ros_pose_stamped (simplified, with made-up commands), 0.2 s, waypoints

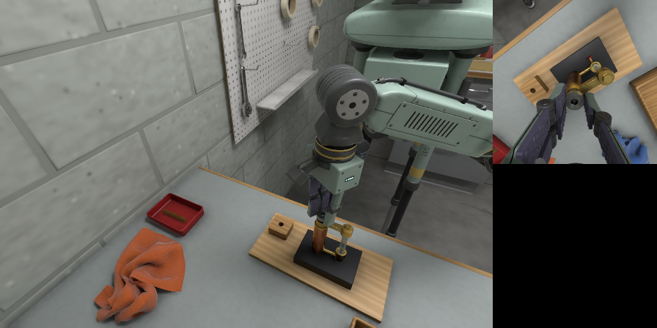R 698 -43 166, 0 0 -100, 54 84 0, 23. Base. Camera 1053 34 559, -64 -47 -61, -54 84 -7
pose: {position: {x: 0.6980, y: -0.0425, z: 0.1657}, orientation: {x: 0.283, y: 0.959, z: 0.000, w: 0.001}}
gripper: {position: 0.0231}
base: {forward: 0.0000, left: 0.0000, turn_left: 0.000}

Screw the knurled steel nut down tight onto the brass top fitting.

pose: {position: {x: 0.6970, y: -0.0424, z: 0.1657}, orientation: {x: 0.307, y: 0.952, z: 0.000, w: 0.001}}
gripper: {position: 0.0185}
base: {forward: 0.0000, left: 0.0001, turn_left: 0.000}
